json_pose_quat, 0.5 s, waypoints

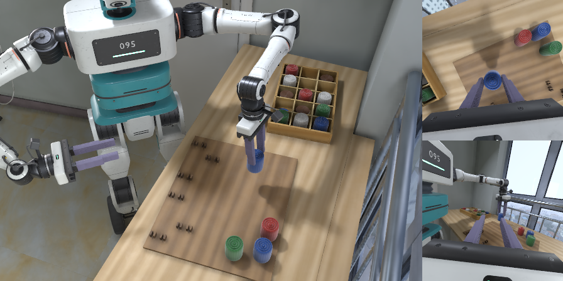R 398 -115 1040, -3 100 0, 100 3 0, 44. L 478 315 951, 12 9 -99, 64 -77 0, 53. Base. Camera 1249 -84 1935, -65 21 -73, 31 95 0
{"right": {"position": [0.398, -0.115, 1.040], "rotation": [0.508, -0.491, -0.509, -0.491], "gripper": 0.044}, "left": {"position": [0.478, 0.315, 0.951], "rotation": [0.023, -0.938, -0.340, -0.070], "gripper": 0.053}, "base": [0.000, 0.000, 0.000]}

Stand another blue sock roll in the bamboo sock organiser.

{"right": {"position": [0.398, -0.114, 1.040]}, "left": {"position": [0.343, 0.465, 0.950], "rotation": [0.032, -0.878, -0.473, -0.064], "gripper": 0.050}}
